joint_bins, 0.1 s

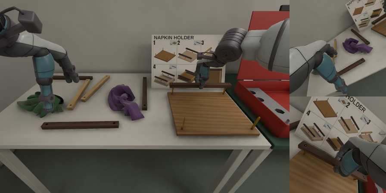R joints 147 52 -115 99 68 -55 58, 873 -278 83, 3 -1 -100, 100 -3 3, 18, tips 21 38 153, 30 76 154, 6 77 154. L joints 116 64 -50 135 73 -100 63, 598 233 221, 0 0 -100, -100 0 0, 119, tips 22 14 152, 30 -130 154, 6 -130 154. Torso joints 267. Base. Head 0 35. Camera 268 0 432, 81 0 -58, 0 -100 0

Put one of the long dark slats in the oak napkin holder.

128 128 128 128 128 128 128 6 127 123 130 128 131 129 128 129 129 128 128 128 128 128 128 128 255 128 128 128 128 128 128 128 128 128 128 128 128 128 128 128
